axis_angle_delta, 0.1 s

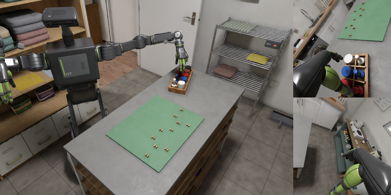R 410 -270 381, 0 0 -100, 100 0 0, 96, tips 15 -12 123, 21 106 124, 4 106 125, -13 107 122, -28 104 102. L 106 729 162, 1 1 -100, -100 9 -1, 95, tips 15 9 124, 24 -102 125, 7 -102 125, -10 -40 64, -21 -39 58. Base. Camera 1272 53 908, -74 26 -62, 34 94 0

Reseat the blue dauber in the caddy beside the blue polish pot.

right position: 0.0 0.0 0.0
left position: -1.5 3.1 3.1; rotation: -0.04 0.02 1.00 8.3; gripper: 9.6; thumb: 0.0 0.0 0.0; index: 0.0 0.0 0.0; middle: 0.0 0.0 0.0; ring: 0.0 0.0 0.1; little: 0.0 0.0 0.1
base: 0.0 0.0 0.0
